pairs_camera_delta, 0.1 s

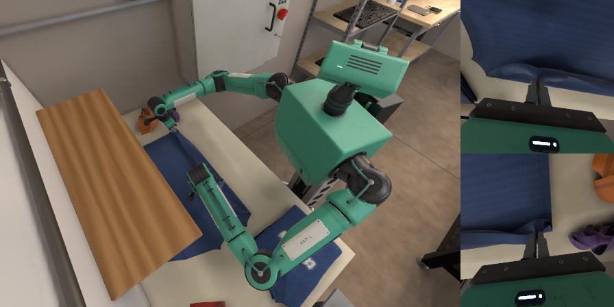R -320 -135 1222, 15 44 89, -62 -65 43, 5. L -73 163 983, 19 41 89, -62 -66 43, 4. Base. Camera 1776, 5 -58 -81

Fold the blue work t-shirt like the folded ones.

R: position x=-6 y=+8 z=+1 rotation rx=+1.7 ry=+1.6 rz=-1.1 grip=+1 | L: position x=-14 y=+16 z=+4 rotation rx=+2.2 ry=+2.5 rz=-1.6 grip=+2 | base forward=+0 left=+0 turn_left=+0.0
